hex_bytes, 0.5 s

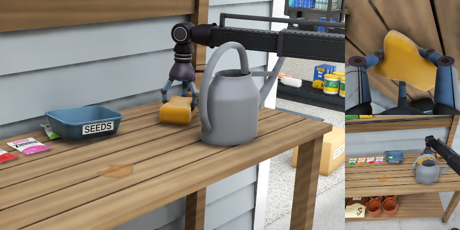R 48 527 1850, 0 100 -2, -23 -2 -97, 74, tips 0 -44 146, 39 23 146, -39 22 146. Camera 571, 1 29 96, 100 -4 0

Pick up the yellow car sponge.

80180471E8008008008E58007E280783181780B7E280F808
